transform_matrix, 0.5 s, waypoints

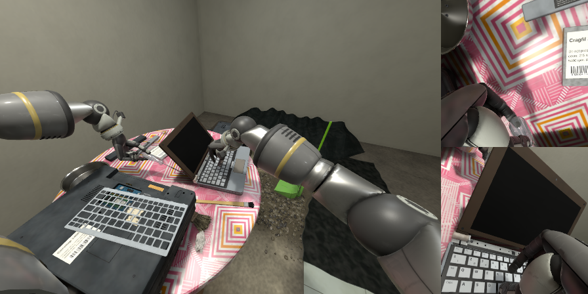R 731 210 75, 0 0 -100, 36 93 0, 7, tips 13 25 105, 13 53 106, 6 37 62, -8 34 55, -18 33 50. L 635 455 96, 41 -77 -49, 45 -30 84, 7, tips 13 -25 104, 13 -51 105, 5 -38 52, -9 -36 47, -18 -35 43. Camera 370 35 459, 72 32 -61, 40 -91 0
right matrix: -0.932 0.363 0.000 0.731 0.363 0.932 -0.003 0.210 -0.002 -0.003 -1.000 0.075; gripper: 0.007; thumb: 0.013 0.025 0.105; index: 0.013 0.053 0.106; middle: 0.006 0.037 0.062; ring: -0.008 0.034 0.055; little: -0.018 0.033 0.050
left matrix: 0.795 0.447 0.409 0.635 0.563 -0.297 -0.771 0.455 -0.223 0.844 -0.488 0.096; gripper: 0.007; thumb: 0.013 -0.025 0.104; index: 0.013 -0.051 0.105; middle: 0.005 -0.038 0.052; ring: -0.009 -0.036 0.047; little: -0.018 -0.035 0.043

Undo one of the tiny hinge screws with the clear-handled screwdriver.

right matrix: -0.932 0.363 0.000 0.732 0.363 0.932 -0.004 0.210 -0.002 -0.003 -1.000 0.075; thumb: 0.013 0.026 0.104
left matrix: 0.800 0.430 0.419 0.646 0.554 -0.261 -0.791 0.453 -0.231 0.864 -0.447 0.085; gripper: 0.000; thumb: 0.014 -0.048 0.095; index: 0.018 -0.028 0.094; ring: -0.009 -0.035 0.047; little: -0.018 -0.034 0.044
